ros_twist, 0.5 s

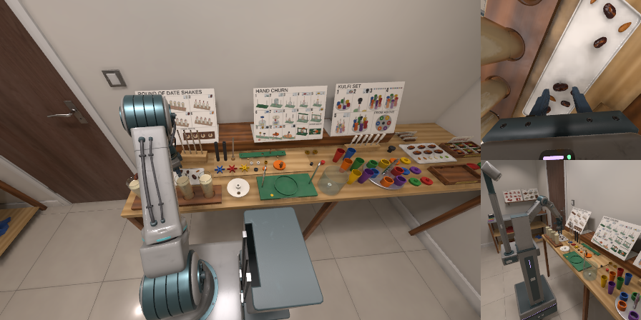R 202 -514 50, -1 1 -100, 55 -84 -1, 44. Base. Head -95 47. Camera -83 70 735, -6 -69 -73, -100 8 0

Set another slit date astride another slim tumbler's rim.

twist: {linear: {x: -0.003, y: 0.000, z: -0.033}, angular: {x: 0.00, y: 0.00, z: -0.03}}
gripper: {position: 0.044}
cmd_vel: {linear: {x: 0.000, y: 0.000}, angular: {z: 0.000}}
head: {pan: 0.00, tilt: 0.00}
